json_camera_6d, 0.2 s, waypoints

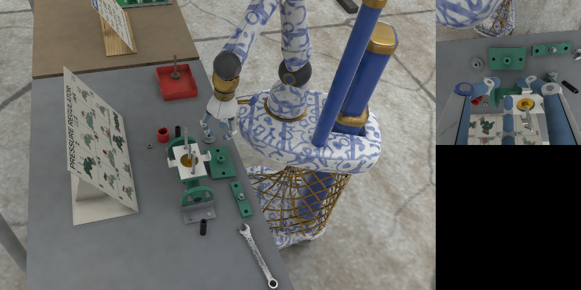R 6 -44 1211, -7 65 76, -31 70 -64, 35, tips 0 -26 147, 22 13 146, -22 13 146. Base. Camera 1063, 7 -65 -76
{"arm": {"position": [0.006, -0.044, 1.211], "rotation": [0.947, 0.284, -0.152, -0.314, 0.705, -0.636], "gripper": 0.035, "thumb": [0.000, -0.026, 0.147], "index": [0.022, 0.013, 0.146], "middle": [-0.022, 0.013, 0.146]}, "base": [0.000, 0.000, 0.000]}

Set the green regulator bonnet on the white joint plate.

{"arm": {"position": [0.014, -0.018, 1.253], "rotation": [0.944, 0.290, -0.157, -0.322, 0.703, -0.635], "gripper": 0.035, "thumb": [0.000, -0.026, 0.146], "index": [0.022, 0.012, 0.146], "middle": [-0.022, 0.012, 0.146]}, "base": [0.000, 0.000, -0.001]}
